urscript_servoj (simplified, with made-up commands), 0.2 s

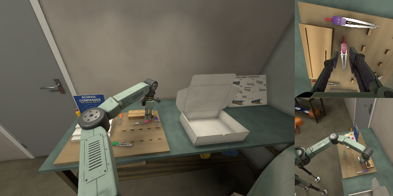R joints -2 98 85 77 86 101 31, 712 -337 86, 3 9 -100, -96 28 0, 30. Torso joints 613. Base. Camera 233 -47 567, 73 -45 -51, -52 -85 0
servoj([-0.0406, 1.7119, 1.4842, 1.3509, 1.5023, 1.7627, 0.5397])
rq_move(192)
set_torso([0.613])
set_base([0.000, 0.000, 0.0000])

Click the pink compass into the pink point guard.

servoj([-0.0373, 1.7091, 1.4866, 1.3482, 1.5030, 1.7622, 0.5453])
